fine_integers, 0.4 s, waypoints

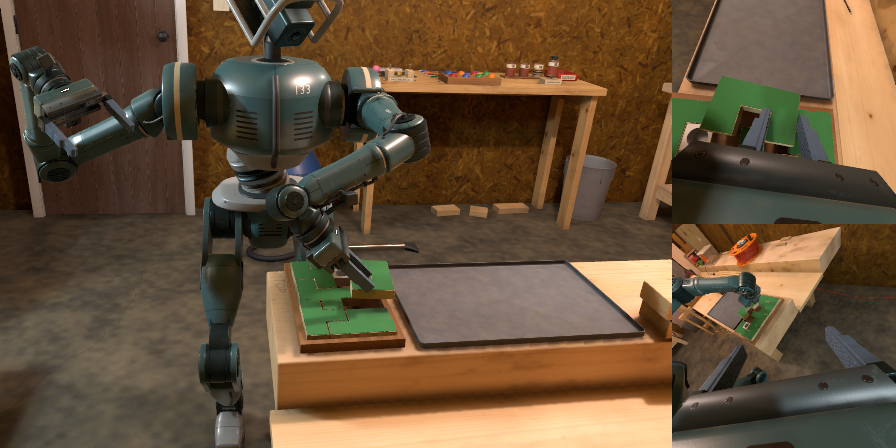R 343 -338 298, 56 65 -51, 65 -73 -21, 110. L 525 140 80, 8 70 -71, 99 -11 0, 38. Base. Camera 1476 -99 602, -90 17 -39, 16 99 5
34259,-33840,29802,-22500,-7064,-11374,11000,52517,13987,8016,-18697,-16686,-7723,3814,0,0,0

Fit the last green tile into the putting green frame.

34257,-33837,29866,-22494,-7062,-11380,11000,52258,12784,6477,-17559,-17592,-7260,2920,7,-3,0
